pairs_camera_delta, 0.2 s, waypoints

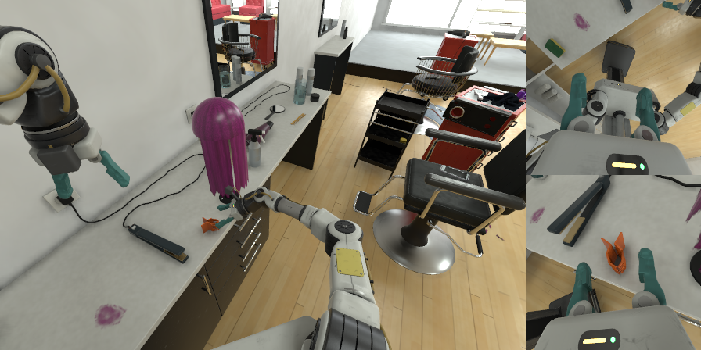R -162 158 885, -87 40 30, -6 -67 74, 68. L -280 15 387, 0 74 67, 95 -20 22, 72. Camera 788, 0 -74 -67

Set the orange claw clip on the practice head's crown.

R: position x=-19 y=+22 z=+19 rotation rx=+0.5 ry=+0.4 rz=+0.3 grip=-12 | L: position x=+0 y=+0 z=+0
